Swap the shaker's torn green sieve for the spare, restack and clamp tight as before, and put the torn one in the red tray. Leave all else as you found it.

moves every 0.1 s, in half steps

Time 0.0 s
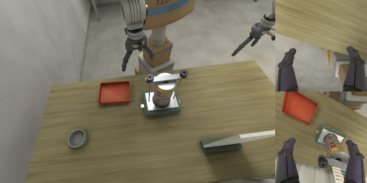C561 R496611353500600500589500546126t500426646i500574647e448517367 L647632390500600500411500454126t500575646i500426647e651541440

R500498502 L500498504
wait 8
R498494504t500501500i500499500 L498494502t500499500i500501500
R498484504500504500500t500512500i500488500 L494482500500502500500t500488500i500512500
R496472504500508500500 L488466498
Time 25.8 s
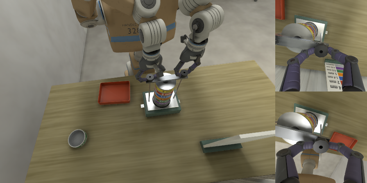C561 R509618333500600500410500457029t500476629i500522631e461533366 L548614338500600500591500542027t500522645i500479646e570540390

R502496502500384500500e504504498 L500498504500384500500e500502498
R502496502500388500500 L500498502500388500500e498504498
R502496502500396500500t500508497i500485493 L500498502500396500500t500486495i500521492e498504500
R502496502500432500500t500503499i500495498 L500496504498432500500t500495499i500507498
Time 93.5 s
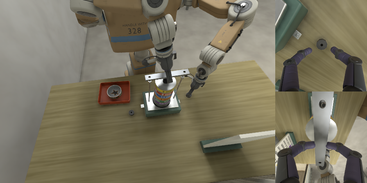C561 R529615335522597502489500599022t500479629i500518630e462543358 L578680349500600501563500577047t500533646i500469647e605579385

L498514502
L498504504
hold
hold
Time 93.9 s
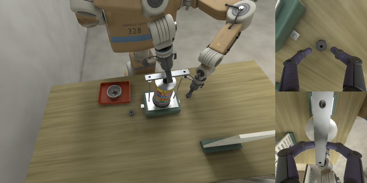C561 R529615335522597502489500599022t500479629i500518630e462543358 L578682349500600501563500577047t500533646i500469647e605581384

R500502504500500504500
R502506506498500508500
R500508506498500506500
R498508506
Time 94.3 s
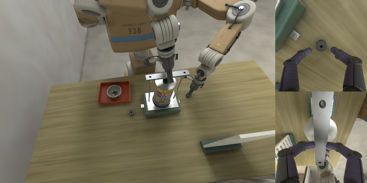C561 R530616336519598502489500599022t500479629i500518630e465543359 L578682349500600500563500577047t500533646i500469647e605581384

R496510504
R496508502500500500500
R496504502
hold
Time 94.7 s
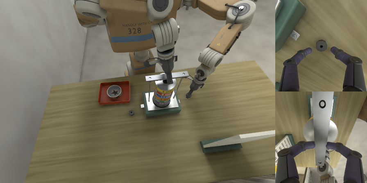C561 R530619336518598502489500599022t500479629i500518630e465544358 L578682349500600501563500577047t500533646i500469647e605581384

L498496502
hold
R496498502t500507497i500488494
R496502502
R498508502
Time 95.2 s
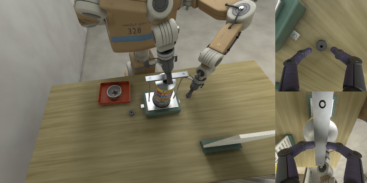C561 R530619336518598502489500599022t500479630i500518630e465544358 L578682349500600500563500577047t500533646i500469647e605581384

R498510502
R498510502
hold
R496500502
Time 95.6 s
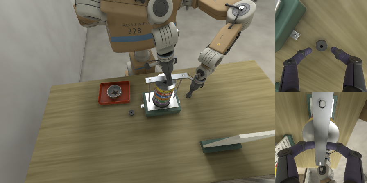C561 R530622336518598502489500599022t500479630i500518630e465546357 L578682349500600501563500577047t500533646i500469647e605581384

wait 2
Rt500505498i500491496
Rt500502500i500497499
R498496504t500499500i500501500
R498494504t500497500i500503500
R496482502t500495499i500505499
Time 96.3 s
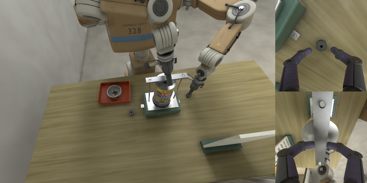C561 R530621336518598502489500599025t500478630i500520631e465546357 L578682349500600501563500577047t500533646i500469647e605581384

R496468502t500488500i500513500
R494458502t500492500i500511500
R490454500500498502500i500507500
R474462494500496502500
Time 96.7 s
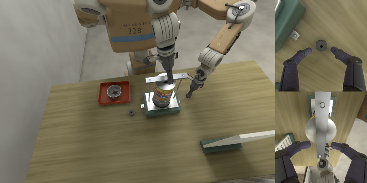C561 R529613336518598502489500599046t500468630i500531630e465542360 L578682349500600501563500577047t500533646i500469647e605581384

R454474489500492502500
R430488481498488502500
R410494475498484502500
R404498473498484502500e426486487
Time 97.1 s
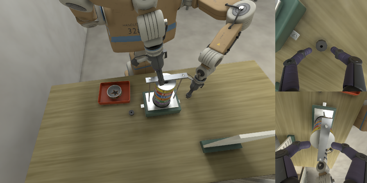C561 R516610331517599502480501598047t500468630i500531630e454538358 L578682349500600501563500577047t500533646i500469647e605581384

R404498473498482502500e432486493
R406498473500482502500e440492497
R410502475500482502500
R418510477498482504500
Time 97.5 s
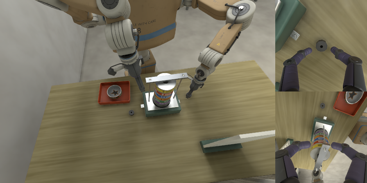C561 R495610325516599504467502594046t500468630i500531630e438536357 L578682349500600501563500577047t500533646i500469647e605581384

R428520481496480504500
R444532485496476504500
R458546488498474504500
R474562492498470504500e494532474
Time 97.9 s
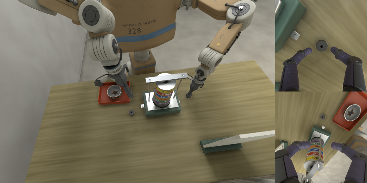C561 R482618320512599504451503587046t500468630i500531630e431538355 L578682349500600500563500577047t500533646i500469647e605581384

R486570498496470504500e502540468
R494578502494468504500e508542470
R498584502494466504500e512552466
R500584502496466504500
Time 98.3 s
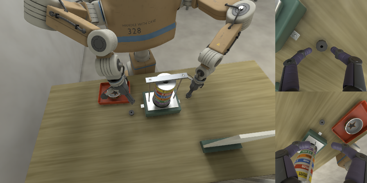C561 R480635320508600504431503572047t500468630i500531630e431547349 L578682349500600501563500577047t500533646i500469647e605581384

R500586504496466504500e518556470
R500586504496466504500e518560472
R500584504496466502500e520558476
R500586502494468502500e520564478
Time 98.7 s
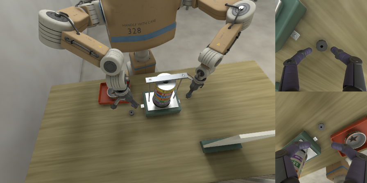C561 R480655320504600504414502552047t500468630i500531630e434559343 L578682349500600501563500577047t500533646i500469647e605581384

R500586502494468504500e520568480
R500584502496466504500e522570484
R500582502496466502500e526564490
R500574504496474502500e524554494
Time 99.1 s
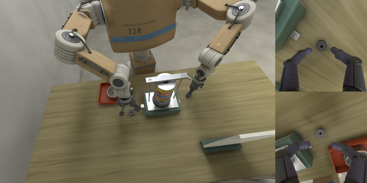C561 R480674320501600502404501528047t500468630i500531630e439573339 L578682349500600501563500577047t500533646i500469647e605581384

R500560504496482502500e518550494
R500544504498490500500e508544498
R498532502498496500500e504538498
R498516502e502522500
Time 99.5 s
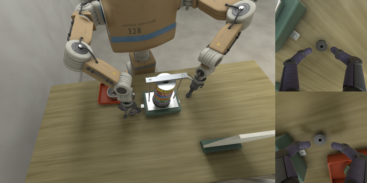C561 R480685320500600501402500519046t500468630i500531630e441582339 L578682349500600500563500577047t500533646i500469647e605581384

Re502508500
R500496502
hold
R500498502 L500498502
R502506502 L500506502
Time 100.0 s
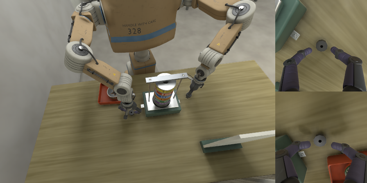C561 R480686320500600500402500519047t500468630i500531630e441583339 L578682349500600501563500577047t500533646i500469647e605581384

R504514500 L498516504e490508496
R502520500 L498522504
R502522502 L500520504
R500520504 L500520504
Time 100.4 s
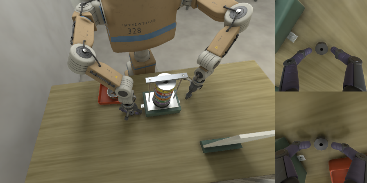C561 R481691320500600500402500520047t500468630i500531630e443587339 L578687349500600501563500577047t500533646i500469647e604583384

R498514502 L500516502498502500500
R498508502
L498500502
hold
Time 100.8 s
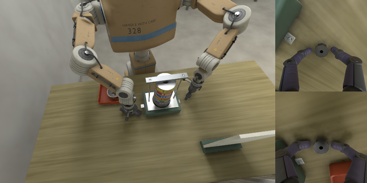C561 R481694320500600500402500519047t500468630i500531630e443588339 L578689349500600500564500577047t500533646i500469647e603585384

Rt500505500i500494500 Lt500494500i500506500
Rt500511500i500488500 Lt500488500i500512500
Rt500508500 Lt500488500i500512500
Ri500495500 Lt500497499i500505499
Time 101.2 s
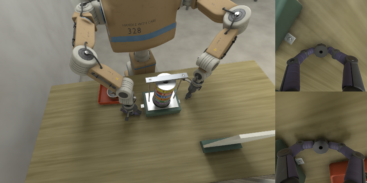C561 R481693320500600500402500519031t500475630i500523631e443588339 L577689349500600500564500577030t500523646i500477647e603585384

Rt500499499i500498499 Lt500493497i500513495
Rt500504497i500491495 Lt500485494i500523490
Rt500509495i500484491 Lt500481493i500527489
Rt500511495i500483491 Li500525490
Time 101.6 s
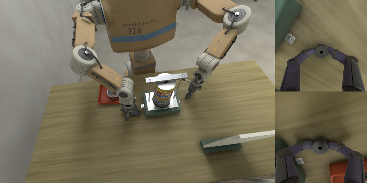C561 R481693320500600500402500519029t500475629i500521629e443588339 L577689349500600500564500577027t500523645i500479645e603585384

Rt500512496i500483493 Lt500481493i500526490
hold
Rt500512495
hold
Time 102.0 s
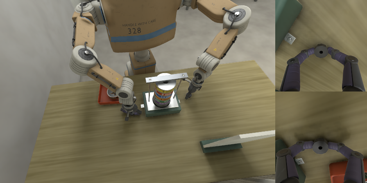C561 R481693320500600500402500519028t500476630i500521630e443588339 L577689349500600500564500577027t500522645i500478646e603585384

hold
hold
hold
R502498502 L502498502
hold
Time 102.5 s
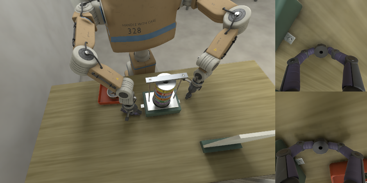C561 R481694320500600500402500519028t500476629i500521630e443588339 L578689349500600500564500577027t500522645i500478646e603585384

hold
hold
R498482502 L498484504
R498468502 L500468504
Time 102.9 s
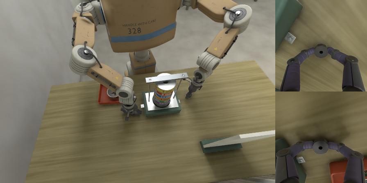C561 R481692320500600500402500520028t500476629i500521630e443587339 L578688349500600500564500577027t500522645i500478646e604584384

R498458504500494500500 L500454500
R498448506500486500500 L500442498
R498432510500478500500 L498424496
R498418512500470500500 L498408494e496440506
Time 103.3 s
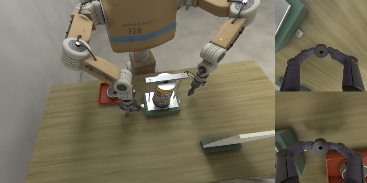C561 R481681320500600500400500510028t500476629i500521630e440579339 L578676348500600500564501577027t500522645i500478646e606576385

R498412514502466500500 L500400494
R498410514502466500500 L500398492
R498408512500466500500 L498398492
R498408512500464502500e498430520 L498396492
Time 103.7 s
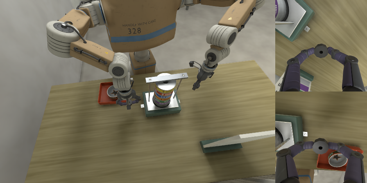C561 R481659323501600499402501480028t500476629i500521630e436565341 L578652346500600500564501577027t500522645i500478646e605563388

R498408514502464502500 L500396492
R500410514502466500500 L500398492e468434514
R500410514500466500500 L498400494e460432516
R496408512500464500500 L498396492e456438516
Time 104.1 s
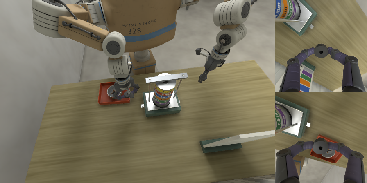C561 R481642325500600500409500458028t500476629i500521630e434550347 L578632344500600500564500577027t500522645i500478646e601548393

R498408512502466500500 L496400492500498500500e448442517
R500412514502466502500 L494406492500496500500e442450513
R502414514500466502500 L484420492500492498500e438464505
R506416514500464500500 L470434490500486500500e432472499
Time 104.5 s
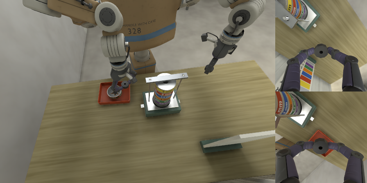C561 R481621328500600500426500433028t500476629i500521630e433539354 L575610341500600500560500580027t500522645i500478646e590537397

R514430514500466500500 L456458490500480500500
R526444516500466500500 L444474489500474500500
R544462516500464500500 L436488487500470500500e434506483
R556478515500466500500 L434496489500468500500e438510485
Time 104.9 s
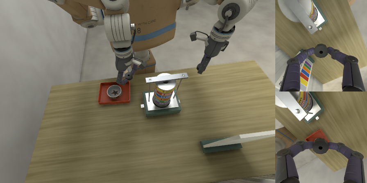C561 R488610331501600500447500415028t500476629i500521630e439532361 L562605338500600500543500590027t500522645i500478646e576535395

R564490517500466500500 L442502493500470500500e450512485
R566496517500468500500 L456506498500474500500e468512488
R560500515500470500500 L466510502500474500500e482512492
R546506509500472500500 L476512506500476500500e494510494
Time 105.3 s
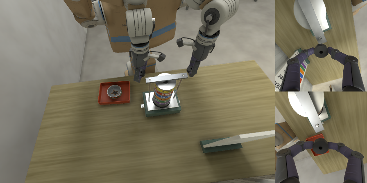C561 R501610334500600500468500405028t500476629i500521630e451531363 L553607337500600500523499597027t500522645i500478646e568537393

R534510504500474500500 L486506506498486500500e500506496
R524510500500476498500 Le500504498
R512506500500486498500 L500498504500498502500
hold
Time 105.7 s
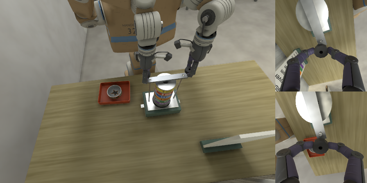C561 R506612334500600500482500402028t500476629i500521630e457533364 L552608337500600500518500598027t500522645i500478646e568537392

hold
hold
hold
hold
L500500504
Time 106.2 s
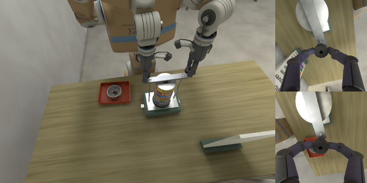C561 R506612334500600500481500402028t500476629i500521630e457533364 L552608337500600500518500598027t500522645i500478646e569537392

hold
hold
hold
R512502502 L490502506
R524506500 L482506508
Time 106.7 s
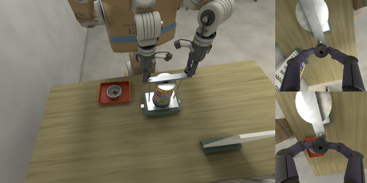C561 R507613333500600500481500402028t500476629i500521630e458533364 L551609337500600500518500598027t500522645i500478646e569537392

R524508500 L482508508
R516508502 L488508506
R506508502 L492510506
R502510502 L496512504
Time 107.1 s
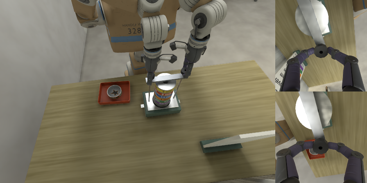C561 R511615333500600500481500402028t500476629i500521630e462536364 L548611338500600500518500598027t500522645i500478646e569538391

R500512504 L500512502
R498512504 L500512504
R498508502 L500506504
hold
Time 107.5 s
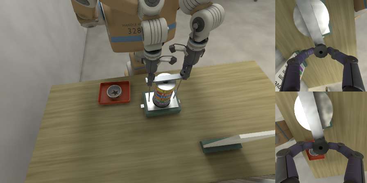C561 R511617333501600500481500402028t500477628i500521629e461536363 L548613338500600500518500598027t500522645i500478646e570539391

hold
R496496502
R494488504t500510497i500482492
R490482504
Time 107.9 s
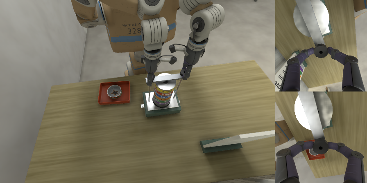C561 R511616333500600500481500402028t500477629i500521630e461536363 L548613338500600500518500598027t500522645i500478646e570539391

R484482506
R478484508
R478486508
R486492506
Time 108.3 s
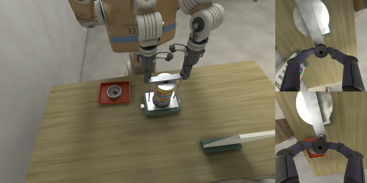C561 R507613334501600500481500402028t500476630i500521630e457533364 L548613338500600500518500598027t500522645i500478646e570539391

R494496502
hold
hold
R512500500
